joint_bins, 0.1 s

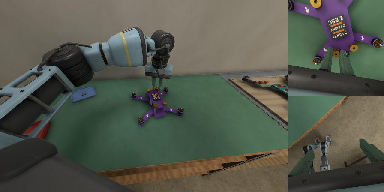R joints 26 122 29 122 128 -90 42, 365 -339 206, 0 0 -100, 0 -100 0, 110. L joints 129 17 -87 71 -85 96 56, 603 91 77, -1 0 -100, -4 100 0, 17. Torso joints 330. Base. Head 19 44. Camera 216 27 385, 69 24 -69, 33 -95 0

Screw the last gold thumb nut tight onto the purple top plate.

128 128 128 128 128 128 128 255 127 128 129 128 127 129 85 29 128 128 128 128 128 128
